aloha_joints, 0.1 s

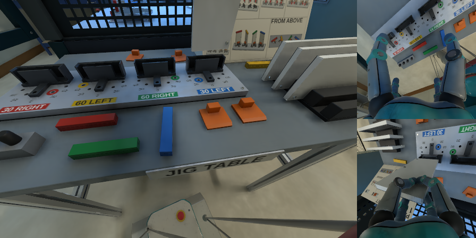R joints 113 44 -94 84 110 -107 29, 471 -209 273, -11 -41 -91, 86 42 -30, 0, tips 0 -7 122, 8 0 122, 0 7 122, -7 0 122. L joints 107 34 -65 81 -73 105 -17, 448 53 330, 0 0 -100, 0 -100 0, 126, tips 0 73 123, 73 0 123, 0 -73 123, -73 0 123. Torso joints 418. Base. Head -21 49. Camera 150 -28 204, 62 -24 -75, -36 -93 0
[1.866, 0.599, -1.128, 1.413, -1.269, 1.828, -0.294, 1.00, 0.000, 0.073, 0.123, 0.073, 0.000, 0.123, 0.000, -0.073, 0.123, -0.073, 0.000, 0.123, 1.968, 0.772, -1.636, 1.463, 1.917, -1.869, 0.498, 0.00, 0.000, -0.007, 0.122, 0.008, 0.000, 0.122, 0.000, 0.007, 0.122, -0.007, 0.000, 0.122, 0.418, 0.000, 0.000, 0.000, -0.367, 0.846]

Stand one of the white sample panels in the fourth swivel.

[1.865, 0.600, -1.128, 1.414, -1.270, 1.827, -0.294, 1.00, 0.000, 0.073, 0.123, 0.073, 0.000, 0.123, 0.000, -0.073, 0.123, -0.073, 0.000, 0.123, 1.978, 0.787, -1.674, 1.496, 1.928, -1.806, 0.487, 0.00, 0.001, 0.021, 0.098, -0.031, -0.002, 0.080, 0.001, -0.026, 0.094, 0.030, -0.002, 0.081, 0.419, 0.000, 0.000, 0.000, -0.367, 0.847]
